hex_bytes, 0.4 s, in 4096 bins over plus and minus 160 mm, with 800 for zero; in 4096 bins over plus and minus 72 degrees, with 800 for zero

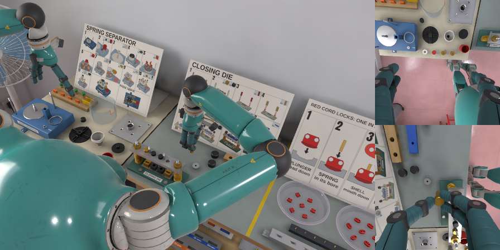R 38 816 744, 0 100 0, -49 0 -87, 8, tips 0 -13 145, 12 11 146, -12 13 147. L -416 666 852, 0 100 0, 87 0 -49, 126, tips 0 75 145, 12 -74 147, -12 -74 147. Base. Camera 1794, 2 70 71, 100 -3 0

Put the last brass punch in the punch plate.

532A1C842800800800FFF800800800800800800800800800800800800800800800000800800800800800800800800800800800800
